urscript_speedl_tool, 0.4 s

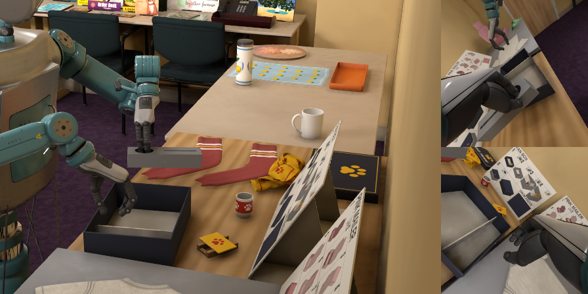R -223 703 1346, 0 100 0, 100 0 4, 25, tips 15 28 124, 21 68 125, 5 68 125. L -191 700 1700, 2 100 -3, -8 3 100, 1, tips 15 -40 124, 21 -56 125, 4 -56 126. Base. Camera 865, 1 38 93, 100 -2 0

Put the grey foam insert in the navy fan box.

speedl(in_tool([0.000, 0.000, 0.000, 0.00, 0.00, 0.00]), a=5) # right
rq_move(197) # right
set_thumb([0.000, -0.005, 0.002]) # right
set_index([0.000, 0.002, 0.002]) # right
set_middle([0.000, -0.003, 0.002]) # right
speedl(in_tool([0.080, -0.146, 0.022, 0.10, -0.07, 0.28]), a=5) # left
rq_move(255) # left
set_thumb([0.000, 0.000, 0.000]) # left
set_index([0.000, 0.000, 0.000]) # left
set_middle([0.000, 0.000, 0.000]) # left
set_base([0.000, 0.000, 0.000])
